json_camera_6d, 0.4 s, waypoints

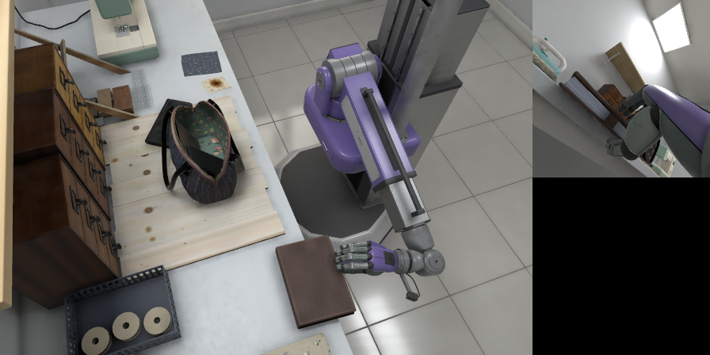R 201 235 1035, -90 20 38, -43 -42 -80, 52, tips 15 14 122, 21 81 123, 4 82 123, -12 82 119, -27 83 106. Camera 1016, 0 -55 -84
{"arm": {"position": [0.201, 0.235, 1.035], "rotation": [0.004, 0.887, -0.462, -0.428, -0.416, -0.802], "gripper": 0.052, "thumb": [0.015, 0.014, 0.122], "index": [0.021, 0.081, 0.123], "middle": [0.004, 0.082, 0.123], "ring": [-0.012, 0.082, 0.119], "little": [-0.027, 0.083, 0.106]}}

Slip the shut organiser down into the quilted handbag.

{"arm": {"position": [0.163, 0.255, 1.024], "rotation": [-0.073, 0.888, -0.454, -0.306, -0.453, -0.837], "gripper": 0.053, "thumb": [0.015, 0.014, 0.121], "index": [0.021, 0.081, 0.123], "middle": [0.004, 0.081, 0.123], "ring": [-0.012, 0.081, 0.119], "little": [-0.027, 0.083, 0.106]}}
